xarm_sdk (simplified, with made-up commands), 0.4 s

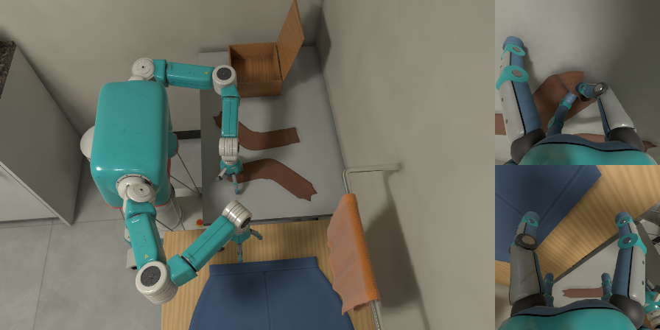R 378 -396 144, 0 0 -100, 0 100 0, 126, tips 0 -73 123, 72 0 123, 0 72 123, -72 0 123. L 370 -71 11, 1 0 -100, -99 -17 -1, 1, tips 0 5 122, 88 0 115, 0 -10 120, -88 0 115. Camera 379 -842 1429, 4 50 -87, 100 -8 -1
right.set_servo_cartesian([377.9, -396.4, 143.9, 179.8, 0.0, 180.0])
right.set_gripper_position(850)
right.move_thumb(0.0, -72.6, 123.2)
right.move_index(72.4, 0.0, 123.3)
right.move_middle(0.0, 72.4, 123.3)
right.move_ring(-72.4, 0.0, 123.3)
left.set_servo_cartesian([369.9, -71.0, 11.1, -179.2, 0.2, -80.4])
left.set_gripper_position(7)
left.move_thumb(0.0, 4.7, 121.5)
left.move_index(87.6, 0.0, 114.8)
left.move_middle(0.0, -9.8, 120.3)
left.move_ring(-87.7, 0.0, 114.8)

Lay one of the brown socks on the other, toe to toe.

right.set_servo_cartesian([378.0, -396.4, 143.8, 179.8, 0.0, 180.0])
left.set_servo_cartesian([380.0, -69.5, 42.7, -179.0, -0.5, -79.9])
left.set_gripper_position(0)
left.move_thumb(0.0, 1.4, 120.1)
left.move_index(87.8, 0.0, 115.1)
left.move_middle(0.0, 4.0, 112.3)
left.move_ring(-87.8, 0.0, 115.1)
